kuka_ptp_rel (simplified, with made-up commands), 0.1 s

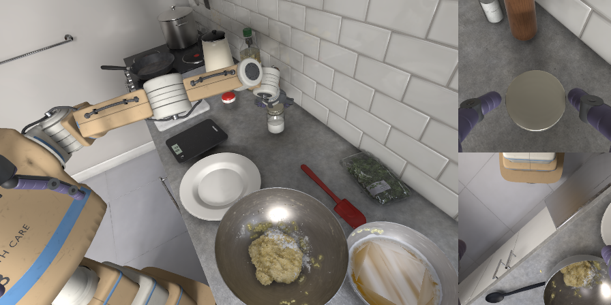R joints 156 -17 -136 57 59 96 -165, 283 35 368, 0 0 -100, 0 100 0, 126, tips 0 -74 146, 0 74 147. L joints 104 16 118 44 29 46 5, 466 713 117, -7 64 -77, 99 10 -1, 64, tips 0 40 146, 0 -40 146. Torso joints 516. Camera 640 -10 649, -35 62 -70, 93 32 -17

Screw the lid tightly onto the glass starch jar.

L: GRIP(55.0)
L: SET_thumb({thumb_x 0.0, thumb_y -1.2, thumb_z 0.0})
L: SET_index({index_x 0.0, index_y 1.2, index_z 0.0})
